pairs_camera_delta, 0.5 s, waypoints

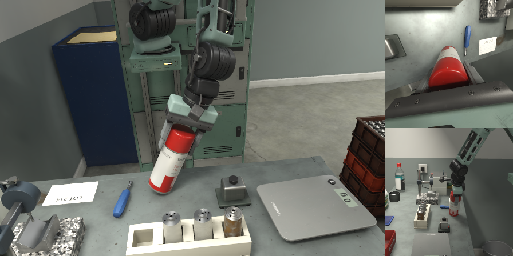R -39 45 669, -37 84 40, -91 -24 -33, 65. Camera 1355, -4 -86 -51

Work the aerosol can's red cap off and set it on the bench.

position x=+22 y=+2 z=+6 rotation rx=-1.5 ry=-4.3 rz=+7.4 grip=-10
